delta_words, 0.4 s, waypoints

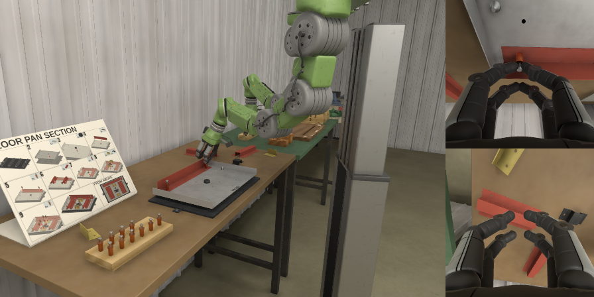R 147 383 1697, 0 100 0, -19 0 -98, 12, tips 18 -14 147, 18 14 146, -18 14 147, -18 -14 147. L -75 430 1387, -37 91 19, -46 -1 -89, 2, tips 18 8 146, 18 -10 146, -18 -5 145, -18 5 145. Base. Camera 1352, 1 27 96, 100 -2 0

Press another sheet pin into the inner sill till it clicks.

R up 1 near 1 tipaway 0 open 1t500500500i500500500m500501499r500500500 L up 1 tipaway 0 open 1t500501501i500498501m500499500r500501500 B500500500
